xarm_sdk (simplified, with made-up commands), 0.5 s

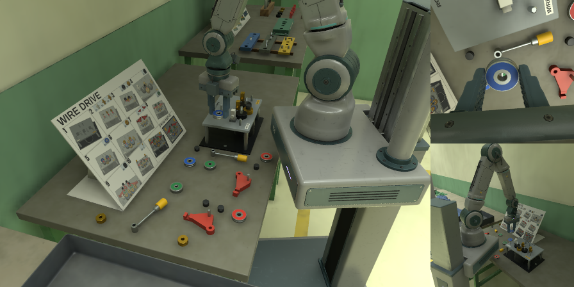R 332 -141 161, 0 0 -100, -84 54 0, 38. Base. Camera 374 745 677, -3 -81 -58, -100 4 -1
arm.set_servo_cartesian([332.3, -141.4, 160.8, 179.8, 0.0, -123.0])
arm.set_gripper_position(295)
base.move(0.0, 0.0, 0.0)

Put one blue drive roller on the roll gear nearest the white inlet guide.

arm.set_servo_cartesian([256.0, -222.6, 160.1, 180.2, -0.3, -110.6])
arm.set_gripper_position(219)
